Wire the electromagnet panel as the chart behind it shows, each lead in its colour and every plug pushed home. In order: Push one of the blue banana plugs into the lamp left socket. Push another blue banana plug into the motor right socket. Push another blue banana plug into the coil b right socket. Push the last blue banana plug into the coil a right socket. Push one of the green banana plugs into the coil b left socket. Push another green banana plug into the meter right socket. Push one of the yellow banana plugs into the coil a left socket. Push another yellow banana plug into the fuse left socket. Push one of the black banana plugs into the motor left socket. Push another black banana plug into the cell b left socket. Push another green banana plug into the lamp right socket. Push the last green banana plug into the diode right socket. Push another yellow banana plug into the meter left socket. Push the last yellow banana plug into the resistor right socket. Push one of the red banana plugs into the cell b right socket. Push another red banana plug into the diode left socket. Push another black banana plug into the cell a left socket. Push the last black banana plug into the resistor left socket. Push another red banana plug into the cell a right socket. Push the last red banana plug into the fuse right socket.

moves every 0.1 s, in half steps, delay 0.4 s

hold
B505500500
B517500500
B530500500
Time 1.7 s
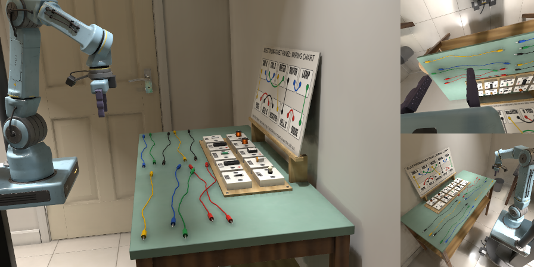C516 R426566547500600500489500599072e362489591

B534500500
B527500500
B512500500
hold
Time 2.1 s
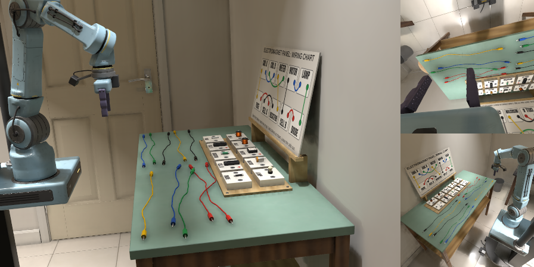C516 R428566547501600500489500599072e365489591

hold
hold
hold
hold
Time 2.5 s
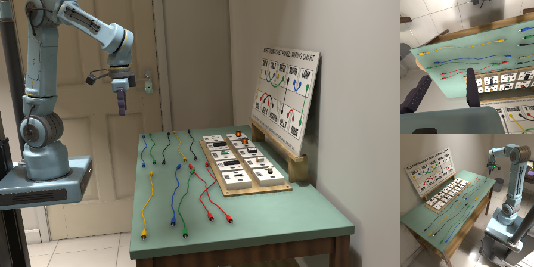C516 R440566549500600500489500599072e376489593

R505510491500496503460
R511520483499490507460
R516528474498482512460
R517530473497476513460
R519536467496470517470
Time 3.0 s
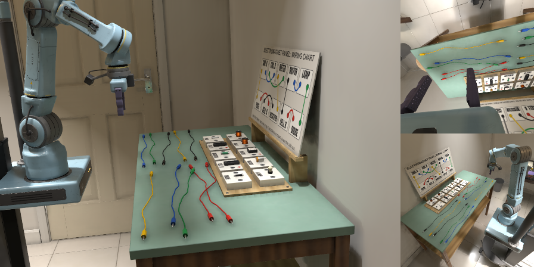C516 R439566549500600500489500599072e375489593

R523540462495468519500
R524544458492468519500
R524546455491468518500
R526548455491466518500
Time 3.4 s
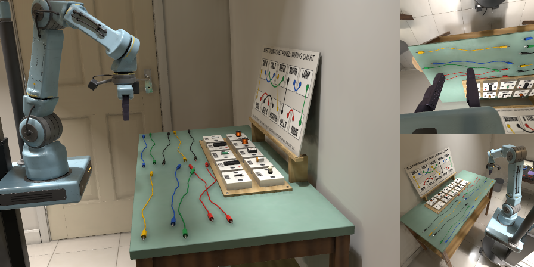C516 R442571544493600498477500597037e384492589

R528548453489466517500
R528548453487468516500
R529550451486468514500
R530552450485468516500
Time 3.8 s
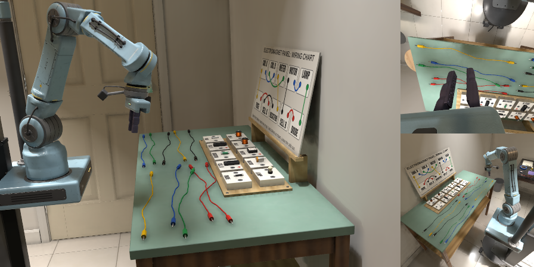C516 R447579536481598491457500590021e397498584

R529550451486468514500
R528550453484466513500
R528550453483466512500
R526548455481468511500
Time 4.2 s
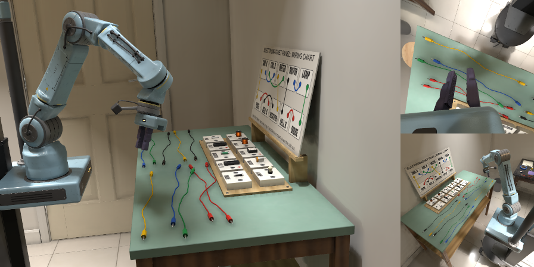C516 R453590526472593477436500577021e410506580

R525546456481468508500
R525546459481466508500
R524546460481466508500
R523546462479466506500
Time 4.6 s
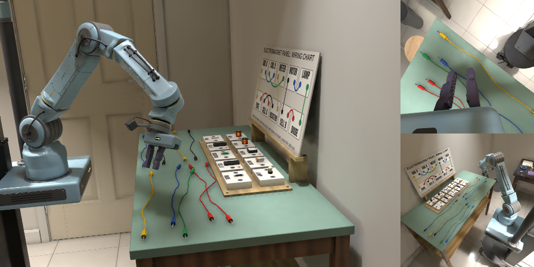C516 R460602514470585457417499556021e420515577

R520542465479466504500
R517540470477466502500
R514536473477468502500
R512530482482472501500
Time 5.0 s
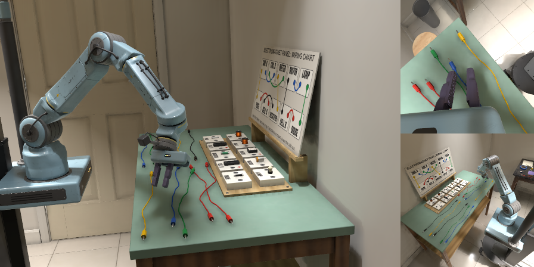C516 R466612505478576440406499534021e429523577

R508526486484476500500
R506520489488482498500
R503518493493486499500
R501514496
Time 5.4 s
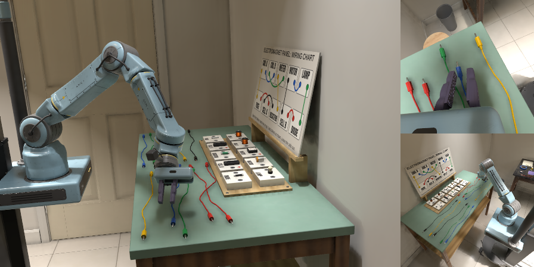C516 R470621498492565424401500510021e437531583

R501512498
R500506497
hold
hold
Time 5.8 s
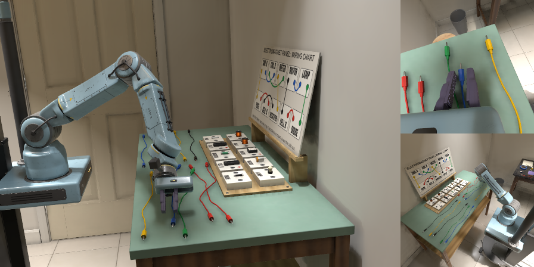C516 R471625495503558419400500497021e445541592

hold
hold
R510504500498504499496
R519510502498510499500
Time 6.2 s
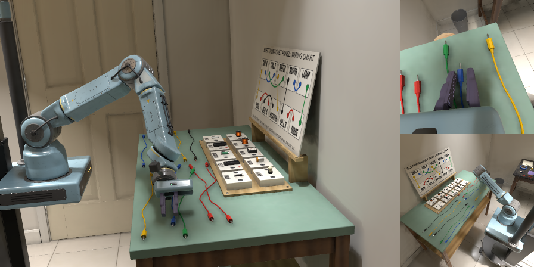C516 R471627495504558418400500495021e446543593

R513514503500508500500
R504514501
R503514500
R503516500
R502514501
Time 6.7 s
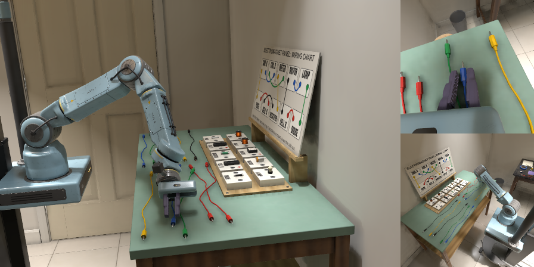C516 R474628495501557418400501499017e446544591

R500510500
R500506500
hold
hold
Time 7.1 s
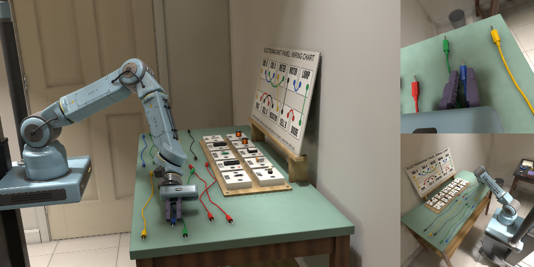C516 R474632495501557418400500499017e447546590

R500506500502500501483
hold
hold
hold
hold
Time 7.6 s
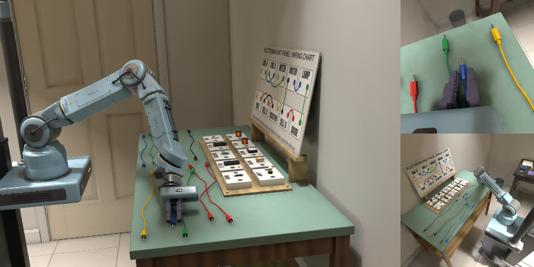C516 R474632495501557418400501499017e447547590

hold
hold
hold
R506494505504504501500
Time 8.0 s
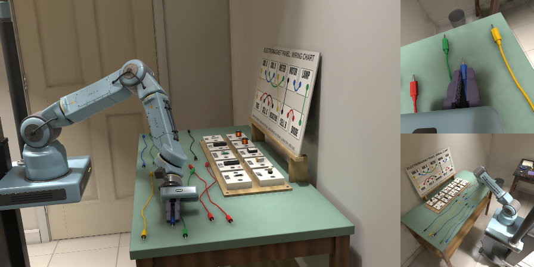C516 R474632495501557418400500499011e447547590

R513482513508508499500
R519474518514514499500
R524476524520518498500
R532474534524522496500
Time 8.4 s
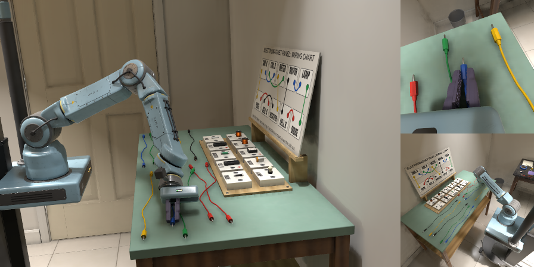C516 R474632495500557418400500500011e447547590

R539472541527524496500
R546470548527526496500
R550470553528528494500
R555472560528528491500
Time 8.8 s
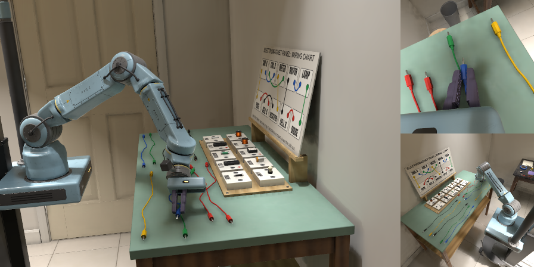C516 R479627500492567426401501511011e442539582

R556474558528526491500
R559474561526526490500
R559474563524526489500
R558476565524526486500
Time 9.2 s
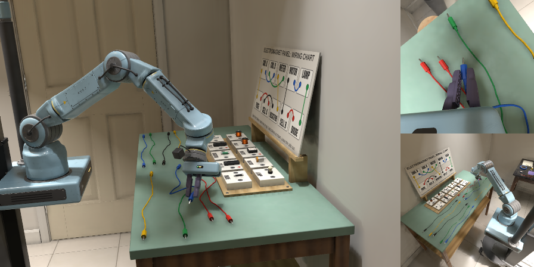C516 R487622510483579441404501528011e438536576

R555478565524526486500
R550478566523526485500
R545480565523526485500
R544482564522528482500
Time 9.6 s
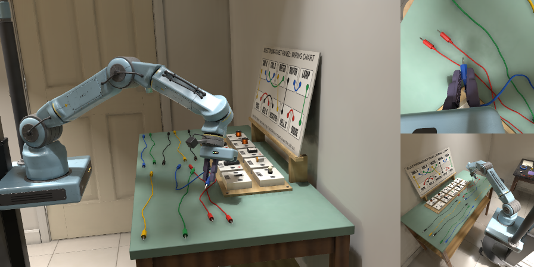C516 R501615525480591464413500549011e441541574

R545486562521528481500
R543486558519526479500
R546488555519526479500
R546490548518526478500
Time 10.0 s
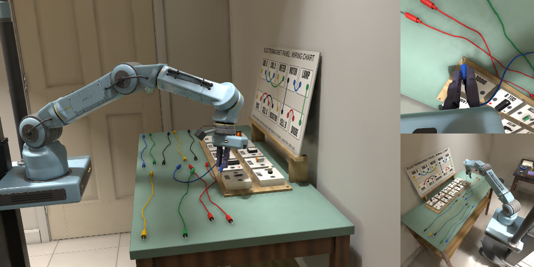C516 R512611539486598483424500565011e443545575

R546494545518526478500
R545496539516526477500
R545500536514526476500
R545502531512528476500
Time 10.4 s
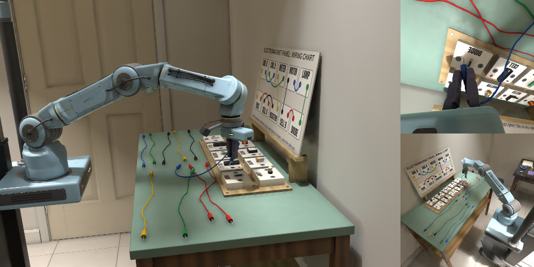C516 R520608551498600497436500577011e444547576

R544502525510526475500
R545504521509526473500
R543506517510526472500
R540508514509526473500
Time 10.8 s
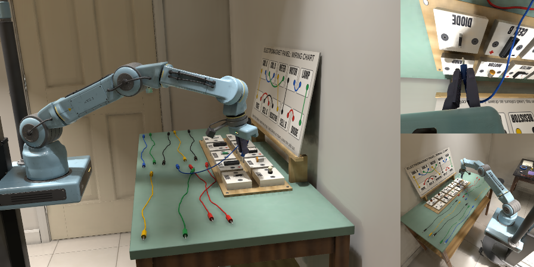C516 R531608561517598509455500589011e444547576

R534510509506526474500
R525512510504522475500
R518514507503518477500
R515520504503510484500
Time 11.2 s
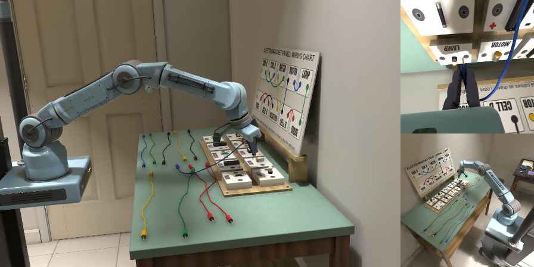C516 R541609565538592511473500596011e444545577

R513524506500504490500
R510522503
R504514501
hold
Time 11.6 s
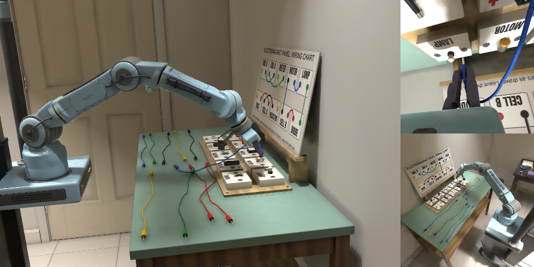C516 R546612567555583507488500599011e443542578

R500502500
hold
hold
hold
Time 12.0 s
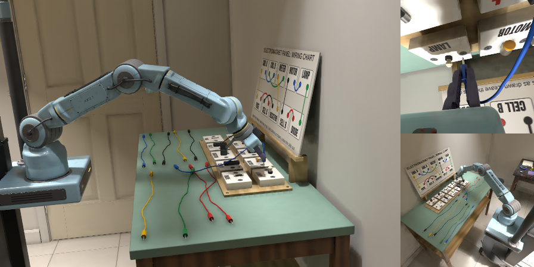C516 R548616567557582506489500599011e444544578

R504502501
R510502503
R512506502
R509508502
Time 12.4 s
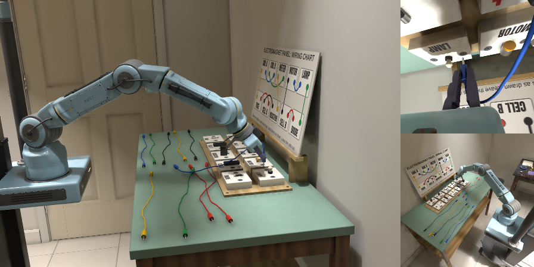C516 R548616567557582506489500599011e444545578

R504512501
R503514503
R502514501
R500512500
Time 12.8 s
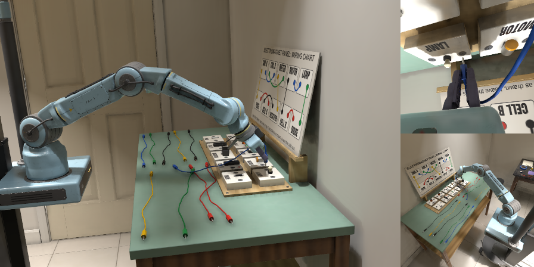C516 R549617568557582506488501599011e445547579

R498510499
R500510500
hold
R499506502
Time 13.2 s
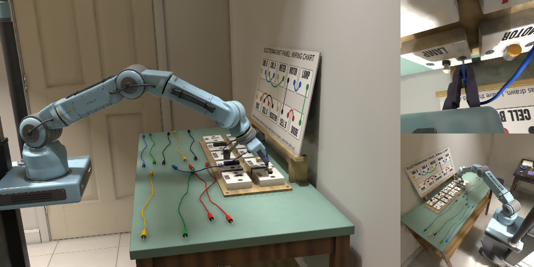C516 R550619568557582506488500599011e446549579

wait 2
R499516502
R499526502
R500534500
R500534500
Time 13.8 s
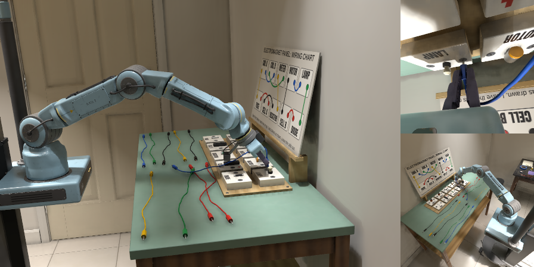C516 R550620568558582506489501599011e446549578

R500534500
R499528502
hold
R499526502
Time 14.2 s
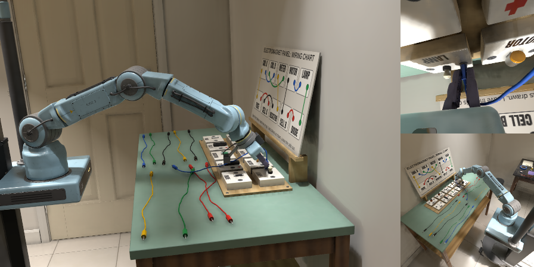C516 R550623568558581506488501599011e446550578

R500516500
R500504500
R499502502
hold
hold
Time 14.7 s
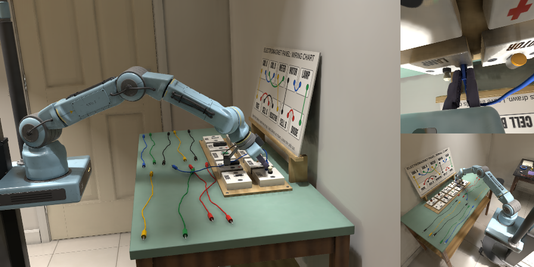C516 R550623568559581506488501599011e446551578

R497502500500500503510
R497502500502500501505
hold
hold
hold
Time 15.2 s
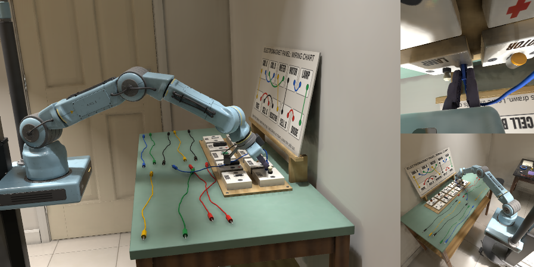C516 R550623568558582506489501599011e446551578

hold
R490486500500500503500
R482470501499500504500
R473460501499500514500
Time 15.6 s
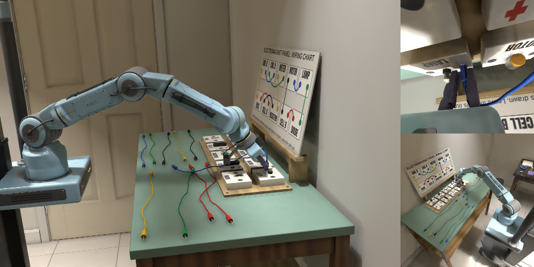C516 R550623568557582507489500599016e446551578

R470462502497500526500
R470462502498504532500
R469460503496510533505
R467464506498518532500
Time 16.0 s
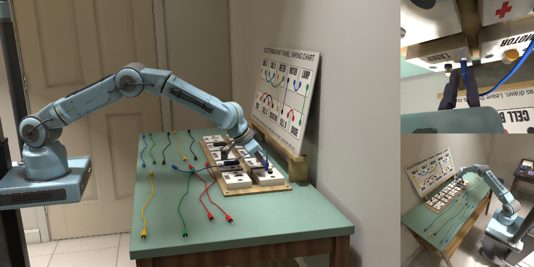C516 R547619568555583506489500599016e445547578

R465470508499522530500
R461472507502524530500
R458474510502526530500
R456478513503526528500
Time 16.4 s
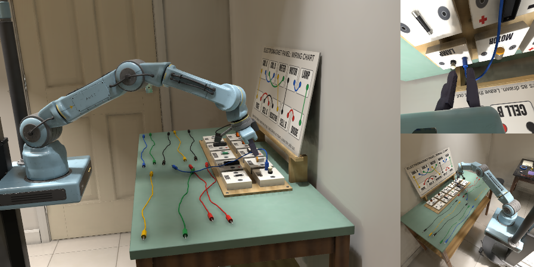C516 R540610568535593502494500600021e445544584

R455480515505524529500
R455482515506524528500
R456486519507524529500
R457490522509524528500
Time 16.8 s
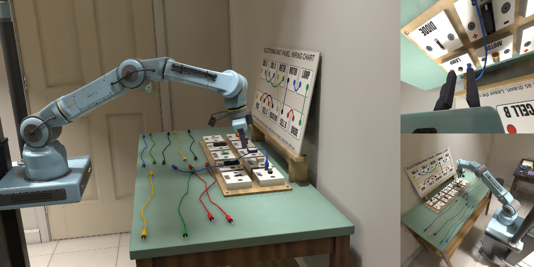C516 R532604570515599498513500599021e445543589

R458496520510524526500
R457498524511524527500
R457502527511524527500
R458506530513524526500
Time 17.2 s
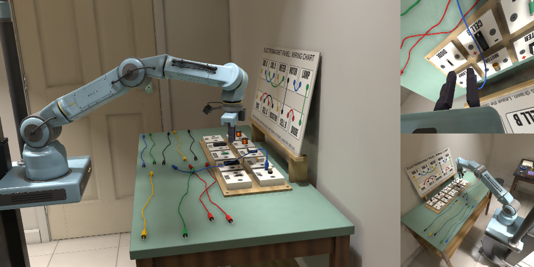C516 R522600574495600502531500595021e446543591

R458510533515524525500
R460516534517526524500
R461520535517526524500
R456522539518524522500
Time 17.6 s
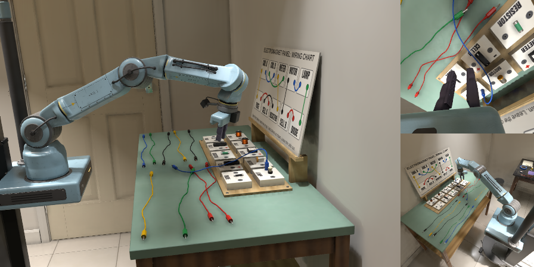C516 R513600579478597512548500588021e446544592

R452526541519524521500
R445528543519524521500
R442532543519524518500
R441534545522524518500
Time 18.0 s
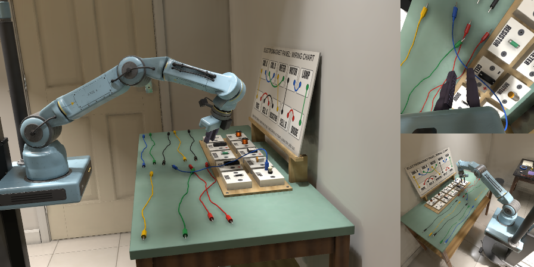C516 R504604586465589529564500577021e445542592

R439536543522524518500
R445538540523524516500
R447540537521524515500
R456536529520522514500
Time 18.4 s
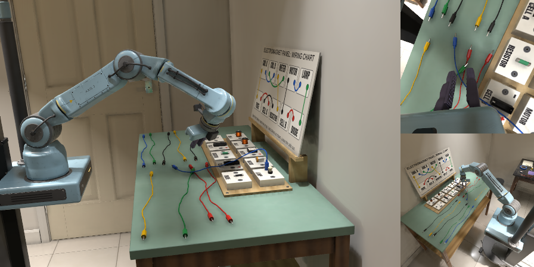C516 R492611595461578548577500564021e442537593

R466532524518518509500
R475530518512512504500e506510502
R480528515507506503500
R488520508
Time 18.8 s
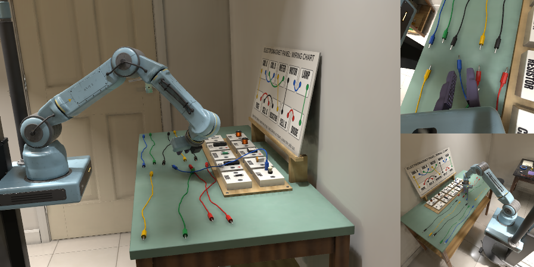C516 R480619604463564567587500549021e441535593

R496512502
R499506502
hold
hold
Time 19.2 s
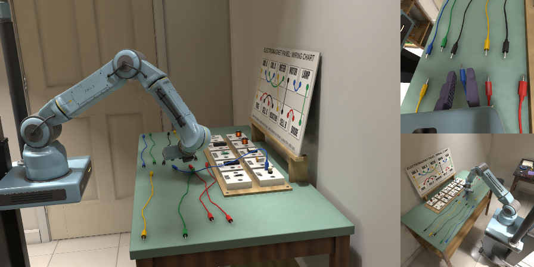C516 R475625608466557575591500542021e442536593

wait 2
R494512498500500500496
R488522496
R491524495499498502500
R497518497
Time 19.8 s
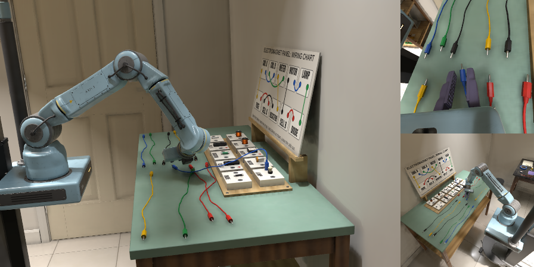C516 R475626608466557575591500542021e443537593

R500516500
R498514499
R498512499
R498510499
